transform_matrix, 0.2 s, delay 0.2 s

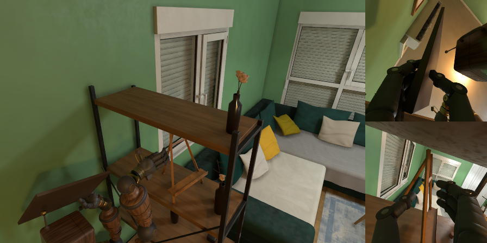R 509 -126 1587, 100 6 7, 3 -92 38, 43, tips 0 -31 145, 23 29 147, 0 30 146, -23 30 147. L 226 190 1339, -61 -9 79, -35 -86 -37, 7, tips 0 13 144, 23 -11 146, 0 -11 146, -23 -11 146. Camera -151 -726 2211, 73 52 -45, 59 -81 1
right matrix: -0.087 0.034 0.996 0.509 0.377 -0.924 0.065 -0.126 0.922 0.381 0.067 1.587; gripper: 0.043; thumb: 0.000 -0.031 0.145; index: 0.023 0.029 0.147; middle: 0.000 0.030 0.146; ring: -0.023 0.030 0.147
left matrix: -0.713 -0.353 -0.605 0.226 0.504 -0.859 -0.093 0.190 -0.487 -0.371 0.791 1.339; gripper: 0.007; thumb: 0.000 0.013 0.144; index: 0.023 -0.011 0.146; middle: 0.000 -0.011 0.146; ring: -0.023 -0.011 0.146

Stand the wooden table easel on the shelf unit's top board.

right matrix: -0.008 -0.065 0.998 0.530 0.377 -0.924 -0.057 -0.114 0.926 0.376 0.031 1.583; gripper: 0.042
left matrix: -0.697 -0.322 -0.641 0.221 0.480 -0.874 -0.082 0.194 -0.533 -0.364 0.763 1.335; gripper: 0.000; thumb: 0.000 -0.012 0.131; index: 0.023 0.007 0.138; middle: 0.000 0.005 0.138; ring: -0.023 0.005 0.139
